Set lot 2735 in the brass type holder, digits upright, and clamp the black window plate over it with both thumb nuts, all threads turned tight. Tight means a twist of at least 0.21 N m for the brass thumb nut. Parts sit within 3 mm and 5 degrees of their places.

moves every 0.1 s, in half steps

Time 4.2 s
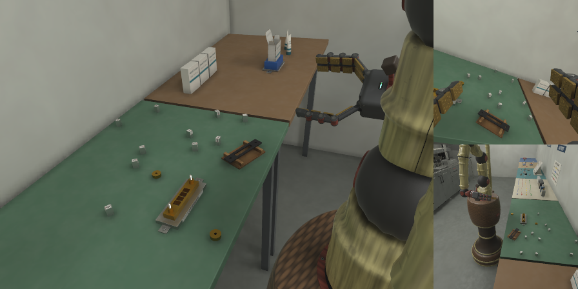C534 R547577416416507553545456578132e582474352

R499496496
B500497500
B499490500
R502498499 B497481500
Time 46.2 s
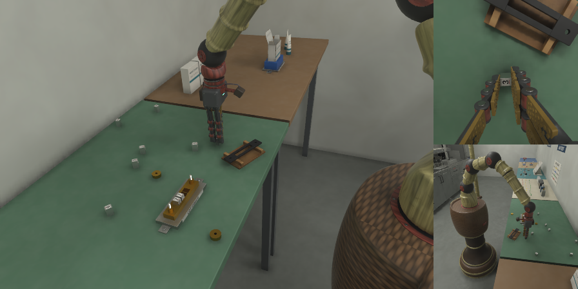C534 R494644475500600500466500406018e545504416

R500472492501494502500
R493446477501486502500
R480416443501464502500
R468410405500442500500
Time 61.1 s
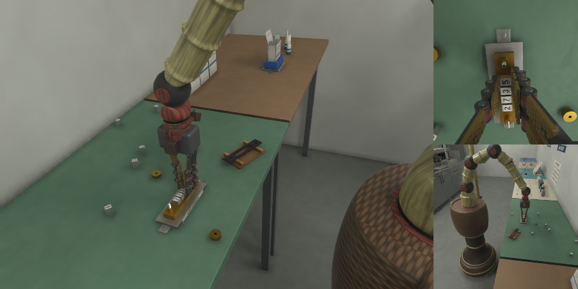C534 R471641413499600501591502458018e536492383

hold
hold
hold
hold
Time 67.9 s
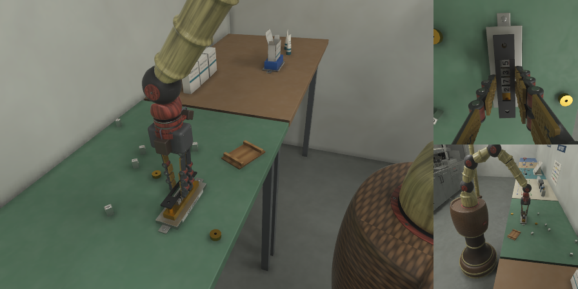C534 R468636407500600500591500460029e535490379

R504502501
R504500499
hold
R502496499
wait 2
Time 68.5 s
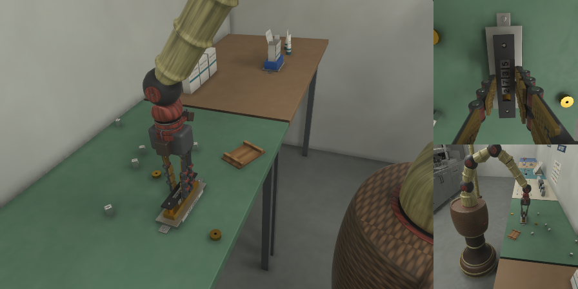C534 R468637407500600500591500460029e535490379

R504502499
R504506499
R504510499
R503506501
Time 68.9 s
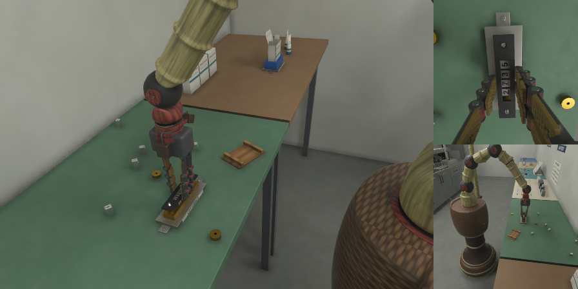C534 R469639407500600500591500460029e534491380

R503504501
R503502501500500500514
hold
R504500499
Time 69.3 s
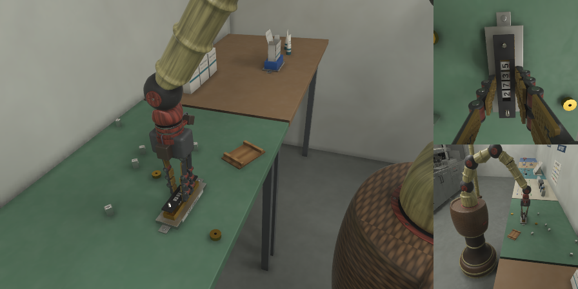C534 R468640407500600500591500460029e534492380

hold
hold
hold
hold
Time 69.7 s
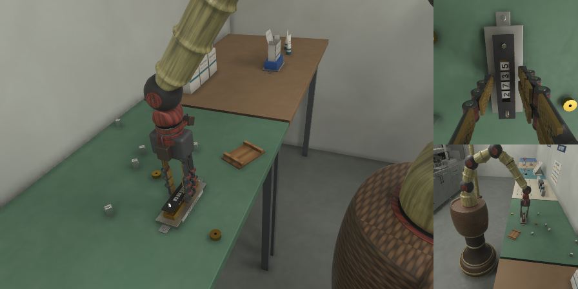C534 R468640407500600500591500460042e533492380

hold
hold
hold
R505480496502498508503
R508460491506492513500
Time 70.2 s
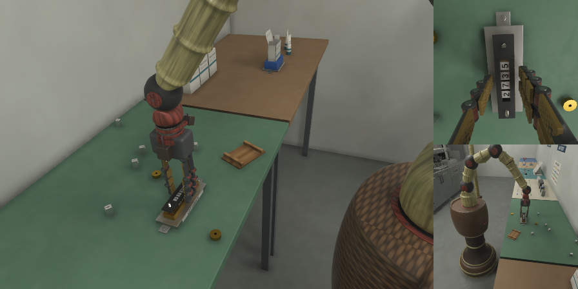C534 R469639407499600500592501460043e535491379

R523440472512480524500
R536434453515466529500
R549450436517454528500
R552470431517448522500
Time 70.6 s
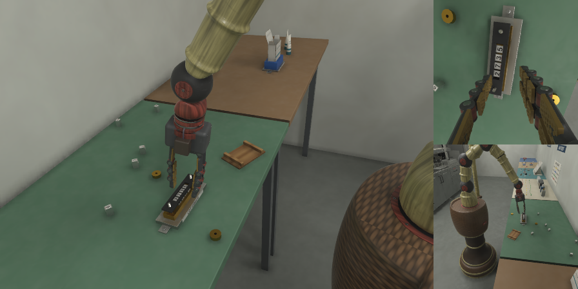C534 R474628398480598508596521481046e551479370

R554496426512446505500
R553508427507444489500
R553532429500444475500
R552548433496448466500
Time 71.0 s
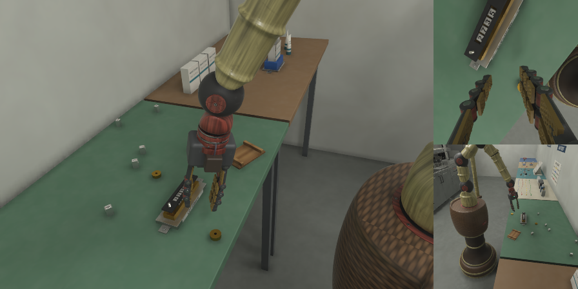C534 R485630383480598506596518521046e557476364

R541552451493462464500
R524540469493478471500
R513522488495490483500
R507506496
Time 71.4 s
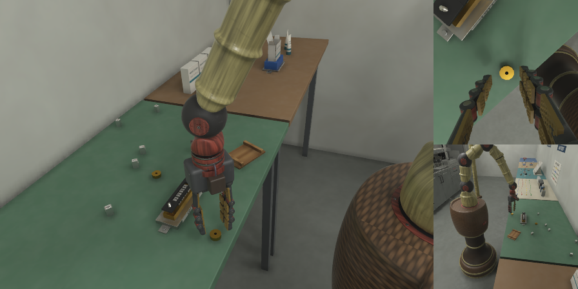C534 R490639376500600500592500539046e547481364

hold
hold
R501512502501486502494
R499526504501472502500
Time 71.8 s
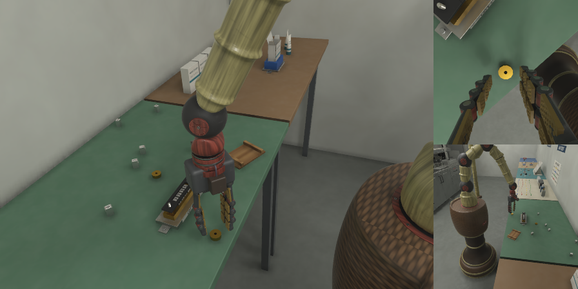C534 R491639376500600500592500539046e546482364

R502534506500476500500
R503528503
R504522501500498500490
R504512499
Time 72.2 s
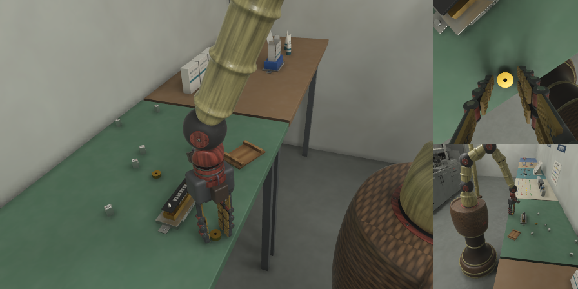C534 R491646377500600500586500551037e542486366

R502504499
hold
hold
R502496499500500500488
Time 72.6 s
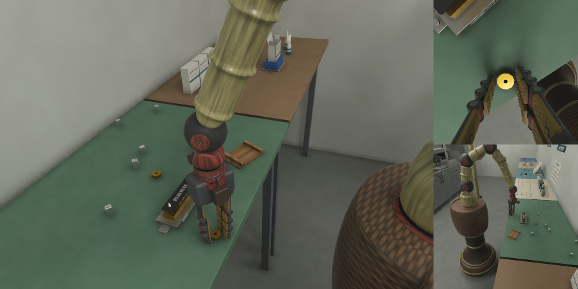C534 R491647377500600500586500551033e541487366

hold
hold
hold
hold
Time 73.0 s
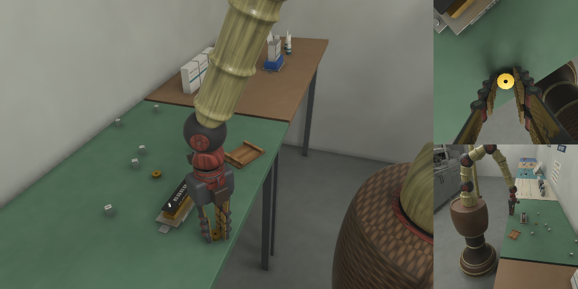C534 R490647377500600500586500552026e541487366

R504498501501500502493
R504498501500500500504
R504498501500500500500
hold
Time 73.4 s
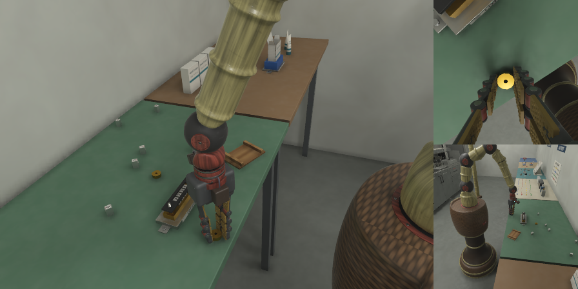C534 R491647377500600500586500551025e541487366

hold
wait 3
R498476501500498500500
R490454507500494500500
R458428526501478502500
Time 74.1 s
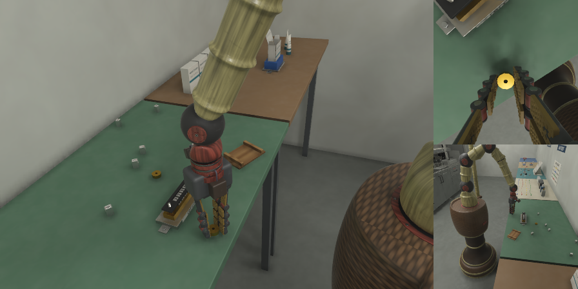C534 R489642378500600500584500554025e543484365

R426420546500460500500
R400432561500448500500
R394458565500444500500
R410484555501452502500
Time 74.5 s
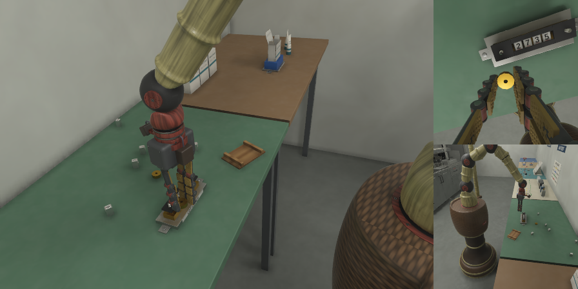C534 R469631390501600500560500580025e540484369

R437498541501466502500
R471504520501482502500
R493502504
R504500499
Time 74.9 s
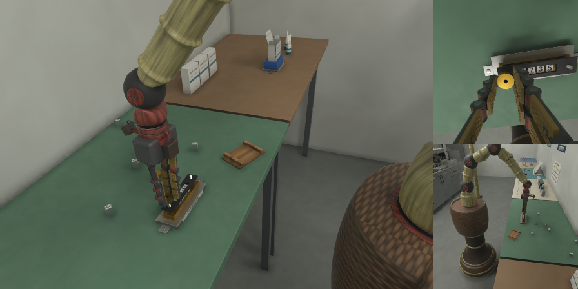C534 R463632394500600500550500587025e535488372

R506498498501500502500
hold
hold
R501502502
